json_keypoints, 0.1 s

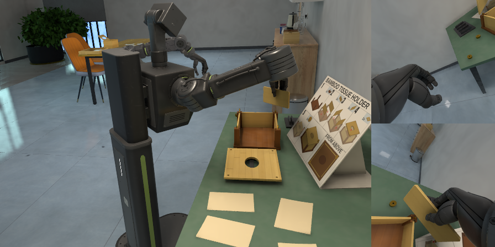R 517 -177 180, 2 -3 -100, 97 23 1, 1, tips 13 32 105, 18 47 107, 3 45 104, -11 41 103, -23 41 92. L 448 309 205, 0 -1 -100, -92 39 0, 20, tips 12 -23 104, 18 -55 106, 3 -56 106, -11 -56 102, -23 -58 92. Base. Camera -497 -1117 592, 47 80 -37, 85 -52 -6
{"right": {"points": [514.5, -173.8, 300.0, 506.7, -179.5, 179.9, 527.4, -174.5, 180.2], "thumb": [13.5, 31.8, 105.1], "index": [18.4, 46.6, 106.5], "middle": [3.5, 44.9, 104.4], "ring": [-11.1, 40.9, 102.7], "little": [-22.7, 40.6, 92.1]}, "left": {"points": [448.4, 310.2, 325.2, 429.7, 316.8, 205.1, 466.7, 301.3, 205.2], "thumb": [12.2, -22.8, 104.3], "index": [17.8, -55.4, 105.6], "middle": [3.1, -55.6, 105.6], "ring": [-10.7, -55.9, 101.9], "little": [-23.3, -57.8, 92.1]}, "base": [0.0, 0.0, 0.000]}

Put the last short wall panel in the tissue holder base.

{"right": {"points": [457.7, -183.6, 303.9, 451.5, -192.7, 184.0, 469.3, -183.6, 184.0], "thumb": [13.4, 47.2, 99.3], "index": [17.2, 36.3, 102.7], "middle": [3.9, 43.6, 103.8], "ring": [-10.2, 37.8, 101.1], "little": [-22.6, 40.5, 92.1]}, "left": {"points": [448.3, 309.9, 325.3, 429.7, 316.7, 205.3, 466.7, 301.2, 205.3], "thumb": [12.4, -23.2, 105.1], "index": [17.8, -55.2, 105.5], "middle": [3.1, -55.6, 105.9], "little": [-23.2, -58.0, 92.1]}, "base": [0.1, -0.2, 0.000]}
